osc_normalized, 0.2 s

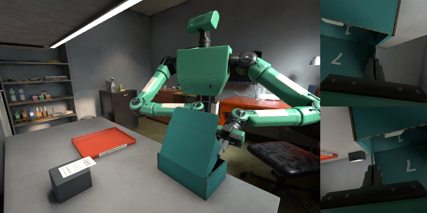R 519 -6 136, 87 -28 -41, 32 95 2, 3. L 578 198 136, 89 -23 -40, 23 97 -3, 3. Base. Camera 1099 256 429, -84 -48 -23, -49 87 -2

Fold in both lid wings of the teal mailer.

[-0.043, 0.013, -0.096, -0.075, -0.253, 0.008, 0.93, -0.040, 0.017, -0.092, -0.075, -0.260, -0.013, 0.68, 0.000, 0.000, 0.000]
